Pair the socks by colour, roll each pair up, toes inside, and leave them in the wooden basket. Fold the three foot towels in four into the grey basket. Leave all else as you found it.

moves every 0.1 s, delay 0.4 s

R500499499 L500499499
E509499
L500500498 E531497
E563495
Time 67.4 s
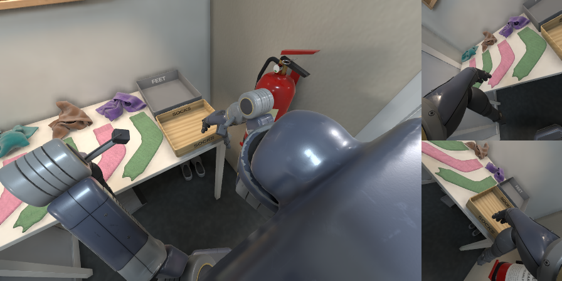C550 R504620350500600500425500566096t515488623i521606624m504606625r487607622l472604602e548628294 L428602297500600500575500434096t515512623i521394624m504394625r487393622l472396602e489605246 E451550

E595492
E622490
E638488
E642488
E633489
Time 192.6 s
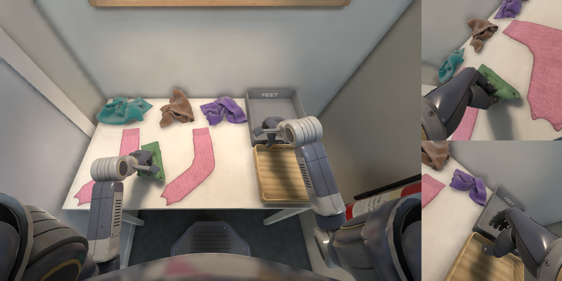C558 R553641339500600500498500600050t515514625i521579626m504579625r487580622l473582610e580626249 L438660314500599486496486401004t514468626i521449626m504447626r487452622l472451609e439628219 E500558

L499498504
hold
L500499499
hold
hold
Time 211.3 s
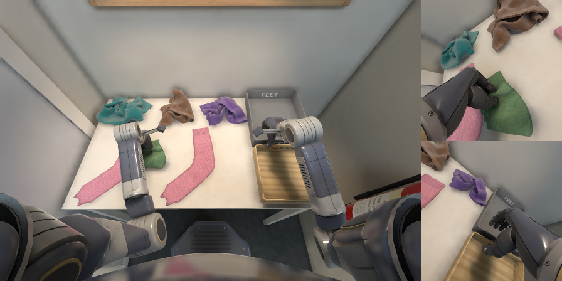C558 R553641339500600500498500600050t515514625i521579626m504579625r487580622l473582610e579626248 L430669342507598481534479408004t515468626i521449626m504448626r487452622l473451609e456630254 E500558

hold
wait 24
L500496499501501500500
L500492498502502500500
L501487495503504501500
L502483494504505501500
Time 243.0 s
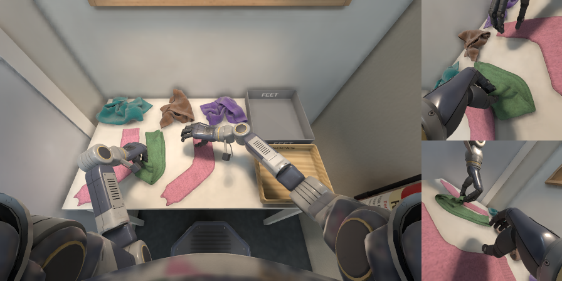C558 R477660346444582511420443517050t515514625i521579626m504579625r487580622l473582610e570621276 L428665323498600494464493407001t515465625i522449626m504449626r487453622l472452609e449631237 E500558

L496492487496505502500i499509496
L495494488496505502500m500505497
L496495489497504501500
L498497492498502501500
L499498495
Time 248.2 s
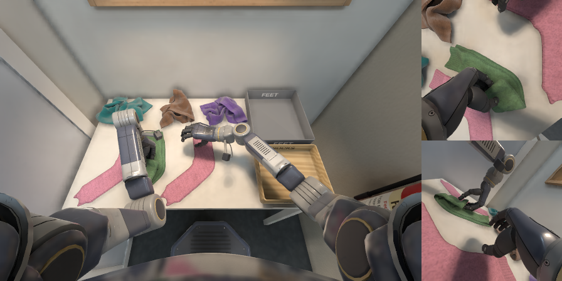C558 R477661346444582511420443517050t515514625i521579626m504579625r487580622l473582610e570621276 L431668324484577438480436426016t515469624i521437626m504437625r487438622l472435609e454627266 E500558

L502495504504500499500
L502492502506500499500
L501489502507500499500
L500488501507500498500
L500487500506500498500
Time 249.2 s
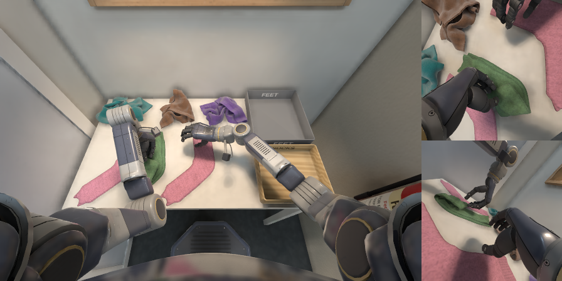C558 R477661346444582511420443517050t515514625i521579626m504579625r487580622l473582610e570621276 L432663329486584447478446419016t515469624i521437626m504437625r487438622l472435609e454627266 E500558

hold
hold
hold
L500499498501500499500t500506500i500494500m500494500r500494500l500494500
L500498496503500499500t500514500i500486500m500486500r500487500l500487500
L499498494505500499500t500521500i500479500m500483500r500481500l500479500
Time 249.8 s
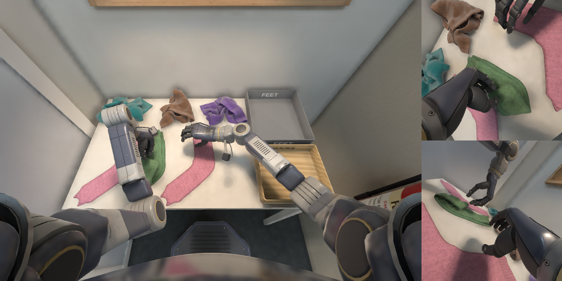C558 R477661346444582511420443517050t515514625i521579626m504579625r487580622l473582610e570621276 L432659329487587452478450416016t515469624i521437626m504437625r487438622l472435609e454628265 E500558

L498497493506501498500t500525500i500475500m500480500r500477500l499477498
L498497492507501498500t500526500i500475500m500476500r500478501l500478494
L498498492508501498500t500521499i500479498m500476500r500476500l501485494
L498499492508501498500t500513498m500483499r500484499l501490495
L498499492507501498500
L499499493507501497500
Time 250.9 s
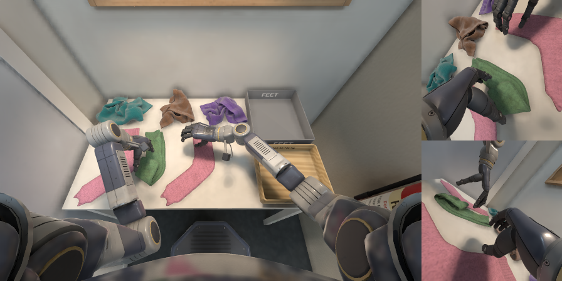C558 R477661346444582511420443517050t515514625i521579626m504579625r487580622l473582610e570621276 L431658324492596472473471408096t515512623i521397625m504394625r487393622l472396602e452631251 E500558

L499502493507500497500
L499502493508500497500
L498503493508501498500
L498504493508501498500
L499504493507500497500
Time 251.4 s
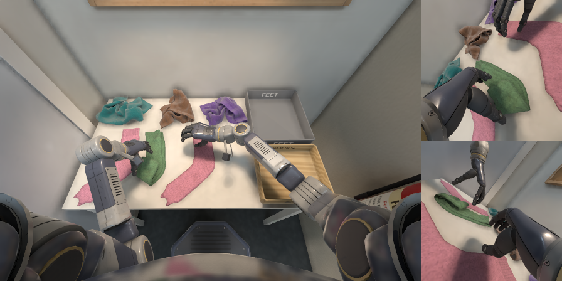C558 R477661346444582511420443517050t515514625i521579626m504579625r487580622l473582610e570621276 L430658321496599486471486405096t515512623i521397625m504393625r487393621l472396602e449632239 E500558

L499504494506500498500
L499503495505500499500
L500502496504500499500
hold
hold
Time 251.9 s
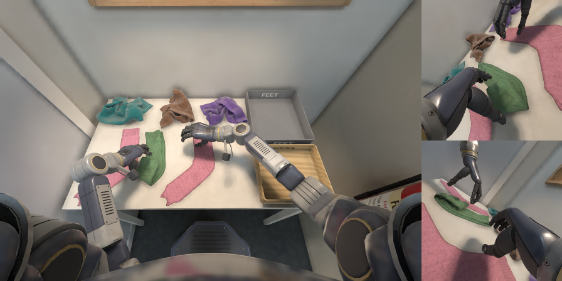C558 R477661346444582511420443517050t515514625i521579626m504579625r487580622l473582610e570621277 L429660318501600501470501405096t515512623i521397625m504393625r487393621l472396602e447630226 E500558

hold
hold
hold
hold
hold
hold
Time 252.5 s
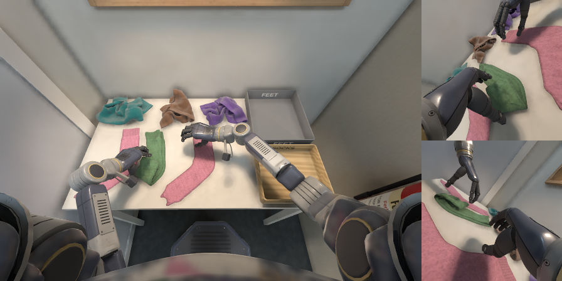C558 R477661346444582511420443517050t515514625i521579626m504579625r487580622l473582610e570621277 L429662317502600506470507405096t515512623i521397625m504393625r487393621l472396602e447629221 E500558

hold
L501502500
L503505502500501500500
L504507503
L504509503500501500500
L503510502499501500500
L502511501
L501511500
L501511499
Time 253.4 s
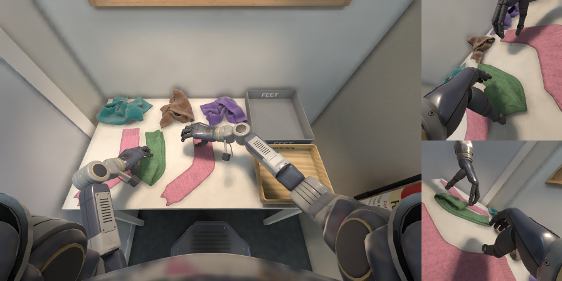C558 R477661346444582511420443517050t515514625i521579626m504579625r487580622l473582610e570621277 L430664318502600506469506405096t515512623i521397625m504393625r487393621l472396602e446629222 E500558

L501509499
L500507499
L500503499
hold
hold
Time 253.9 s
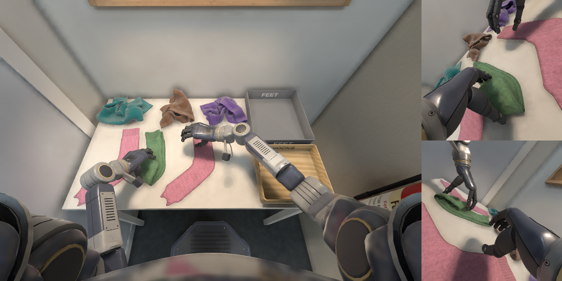C558 R477661346444582511420443517050t515514625i521579626m504579625r487580622l473582610e570621277 L431670319502600505468505405096t515512623i521397625m504393625r487393621l472396602e446629222 E500558

L500499498t500492501i500507500m500509500r500509500l500506503
Lt500489501i500511500m500513500r500512500l500509505
L500499497500501500500t500487501i500511500m500513501r500512500
L499499497501501500500t500488500i500510499m500513500r500512500l500506503
L499500496t500488500i500512500m500512500r500512500l500508503
L499500496t500488500i500512500m500512500r500512500l500510502
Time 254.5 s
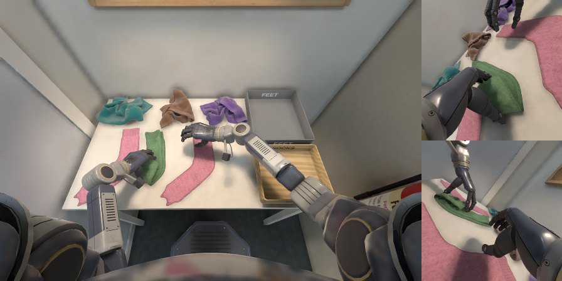C558 R477661346444582511420443517050t515514625i521579626m504579625r487580622l473582610e570621277 L431672319502600505468506405096t515510624i521398626m504396625r487396622l472397603e446629221 E500558

L500499496t500488500i500506500m500511500r500511500l500511501
L499499496501501500500t500497500i500505500m500505500r500505500l500510500
L499500496t500498500i500504500m500504500r500504500l500504500
L499500496t500497500l500503500
L500499496t500501500i501500500m500501500r500503500l500502500
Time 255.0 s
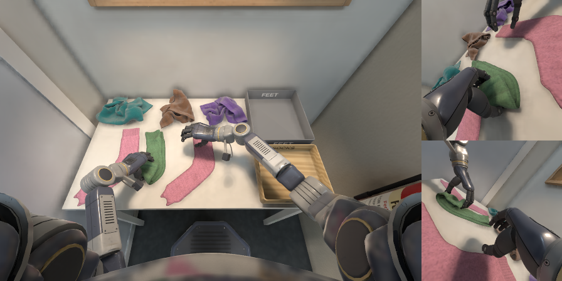C558 R477661346444582511420443517050t515514625i521579626m504579625r487580622l473582610e570621277 L430672318502600506468506406056t515490624i521419625m504417625r487417622l472412609e446628220 E500558

L499499496t500496500i500503500m500502500r500507500l500507500
L499500496501501500500t500491499i500506500m500503500r500507500l500507500
L499500496t500488498i500507499m500504499
L499500496i500505499m500504499r500504500l500504500
L500499496t500497500i500503500m500504500r500504500l500504500
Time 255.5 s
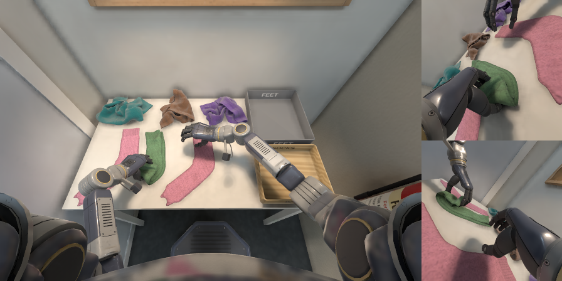C558 R477661346444582511420443517050t515514625i521579626m504579625r487580622l473582610e570621277 L430672316502600507467507406044t515484625i521424625m504425625r487424622l472422609e446628218 E500558

L500499496500501499500t500501500r500504500l500504500
L500500496501501499500r500503500l500503500
L499500496t500501501m500502500r500503500l500503500
L499500496t500501501m500501500e496499497
Lr500502500
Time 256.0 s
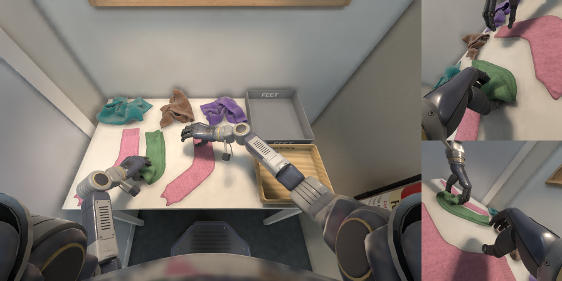C558 R477661346444582511420443517050t515514625i521579626m504579625r487580622l473582610e570621277 L429672314502600507466508406028t515473623i521431625m504430625r487432622l472431609e446627216 E500558

L500500498i500501500m500501500r500502500l501502500
L500499498
hold
Li500501500m500501500r500501500
hold
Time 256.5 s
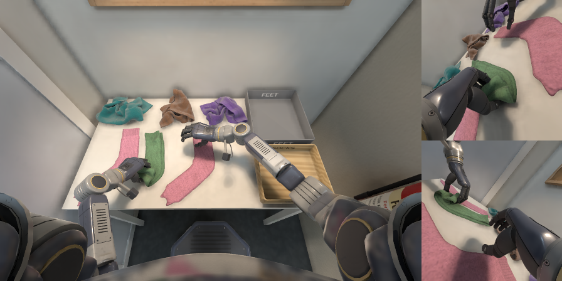C558 R477660346444582511420443517050t515514625i521579626m504579625r487580622l473582610e570621277 L429672313503600508465509407029t515476624i521432625m504432625r487436622l472435609e445626215 E500558

hold
L500500499501501500500i500501500r500501500l500501500
L500500499502501499500t500495500i500503500m500502500
L500500498504502499500t500491498i500505499m500503499
L500499497505502498500t501488497i500507498m500504499r500502500l500501500
L500499497505502498500t501490497m500504499r500503500l500502500
L500500497505503498500t500494499
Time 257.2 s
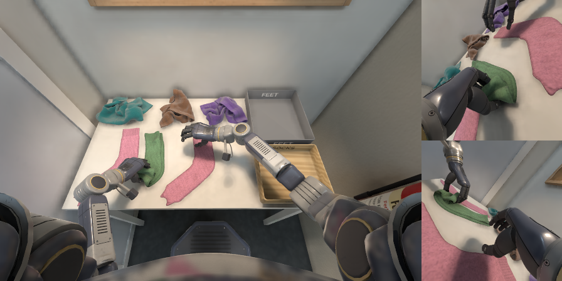C558 R477660346444582511420443517050t515514625i521579626m504579625r487580622l473582610e570621277 L429672313503600509465509407028t515476624i521433625m504433625r487438622l473437609e445626214 E500558

L500500497505503498500i500504500
L500499498504502498500t500496499
L500499498503501498500t500495499i500505499m500502500r500502499l500501500
L500500498503501499500r500503499l500502500
Lt500495499i499505499m500503500
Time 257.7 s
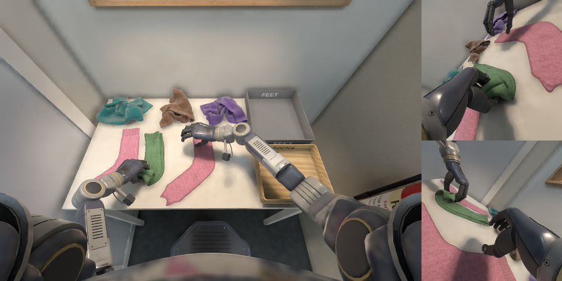C558 R477660346444582511420443517050t515514625i521579626m504579625r487580622l473582610e570621277 L429672312507598517461518410013t516466622i521438624m504438624r487440622l473439609e445625212 E500558

Lt500494499
L500499499i500505499l500501500
Li500506498m500502499r500502500l500502500
Lt500493498i500507498m500503499r500503500
hold
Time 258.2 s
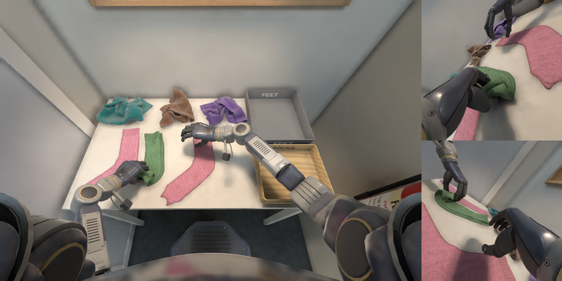C558 R477660346444582511420443517050t515514625i521579626m504579625r487580622l473582610e570621277 L429671312510597522460524412011t516465623i521439625m504440624r487442622l473441609e445625211 E500558

Ll500501500
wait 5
L501498499498500501500
L501496500495500502500
L501494501492500503500
L502493502490499505500
L502492503489499506500
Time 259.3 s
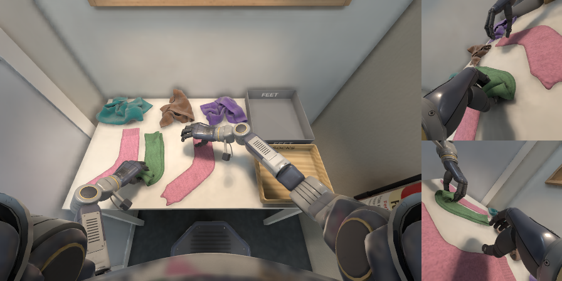C558 R477660346444582511420443517050t515514625i521579626m504579625r487580622l473582610e570621277 L429671312510597522460524412009t516465623i521440625m504441624r487444622l472444609e445625211 E500558

L502492503488499506500
L502492504487498505500t500492498
L502491505487497505500
L503491507487497505500r501502500
L504491509487497505500m501503500l500501500
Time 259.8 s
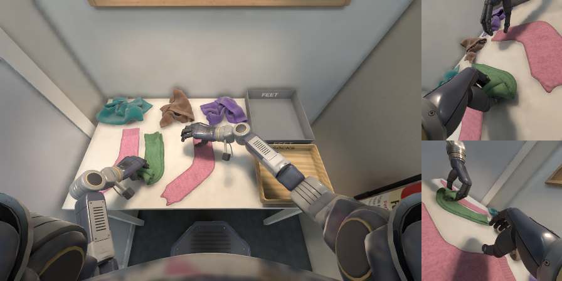C558 R477660346444582511420443517050t515514625i521579626m504579625r487580622l473582610e570621277 L429668312502600504459505409009t516465623i521440625m504442624r487444622l472444609e445627216 E500558

L504492510488496505500i500506499
L504493511488496505500
L504496511487496505500t501491497i500507498r500502499l500501500
L504498512487495504500t501490497m500503499
L504500512488494504500i499507498l500501500
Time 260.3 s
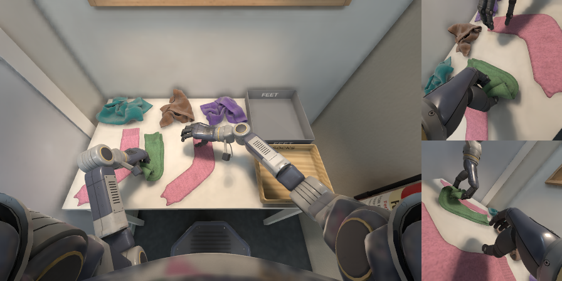C558 R477660346444582511420443517050t515514625i521579626m504579625r487580622l473582610e570621277 L430664315493598480465479409009t515466624i521441625m504442625r488445622l472444609e448631234 E500558

L504501512488494504500r500502500
L504502512488494503500
L504503513489494503500
L503505512489494503500t501489497
L503506511490494502500
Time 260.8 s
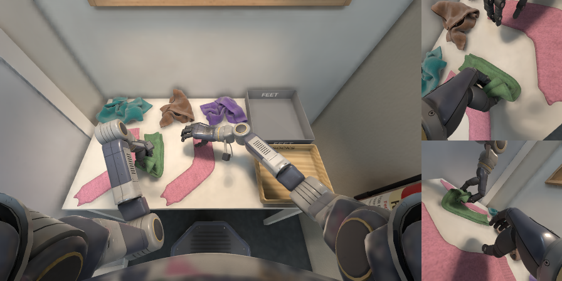C558 R477660346444582511420443517050t515514625i521579626m504579625r487580622l473582610e570621276 L432662321489589456477455414008t516466624i521442625m504444625r488446622l472445609e454630253 E500558

L503507510491494502500
L503509508492495502500l500501500
L502509506494496501500i500507498m500503499
L501506504496497501500
L501503502
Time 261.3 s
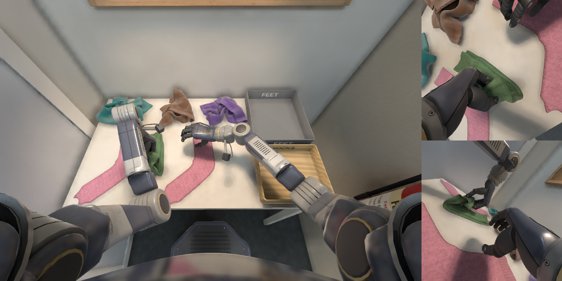C558 R477660346444582511420443517050t515514625i521579626m504579625r487580622l473582610e570621276 L434665327491577437489436424008t515466624i521442625m504444625r487447622l472446609e457626269 E500558

Lt501488497r500502499
hold
hold
Li499507498m500503499r500502500l500501500
Lt501487496
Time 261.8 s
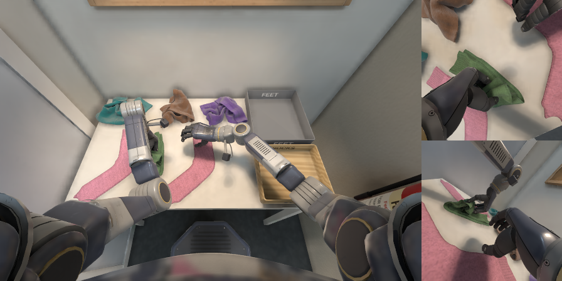C558 R477660346444582511420443517050t515514625i521579626m504579625r487580622l473582610e570621276 L434668330494571430494429429008t515466624i521443625m504444625r487447622l472447609e457623276 E500558

hold
L500499497499500500500i500508497
L499500495499501500500
L498501492498502500500
L498500490497502500500i499507498
L498500489497503500500
L499501488497503500500
L499501488497503501500m500504499
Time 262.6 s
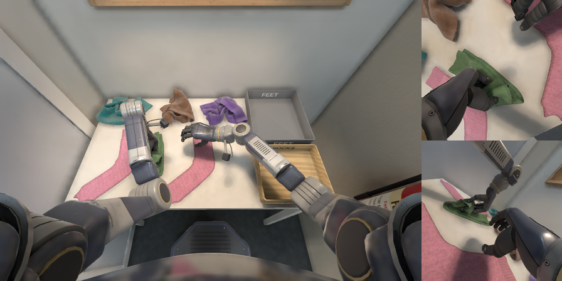C558 R477660346444582511420443517050t515514625i521579626m504579625r487580622l473582610e570621276 L434668329493570429494429430007t515466625i521443625m504444625r487448622l472448609e457623275 E500558

L498500489497503501500
L498500491498502500500l500501500
L499500494499501500500i500508497r500502499
L500500496499501500500
hold
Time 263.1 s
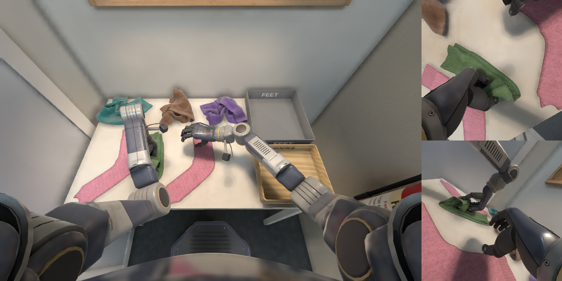C558 R477660346444582511420443517050t515514625i521579626m504579625r487580622l473582610e570621276 L433669324489566426491425434007t515466625i521443626m504445625r487448622l472448609e457624273 E500558

Lt501486496
hold
hold
L500499500t501490497i499504499m500500499r501498500l500497500
L500499501t500498499i500497500m500494500r500491500l499493500
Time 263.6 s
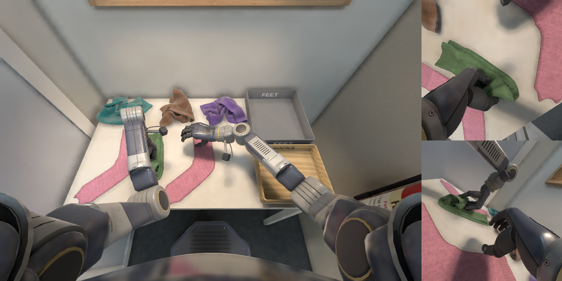C558 R477660346444582511420443517050t515514625i521579626m504579625r487580622l473582610e570621276 L433669321487564425489423437007t515467625i521444625m504445625r487449622l472448609e456625271 E500558

L501498502t500505500i500491500m500489501r501490500l500486500
L501497503t500507499i500490499m500489500r500487500l500489500
L501496504t500507499i500492499r500490500l500492500
L501496504t500504500i500497500m500496500r500494500l501494500
L501497502t500501500
L500498501m500500501
L500499501t500499500m500501500
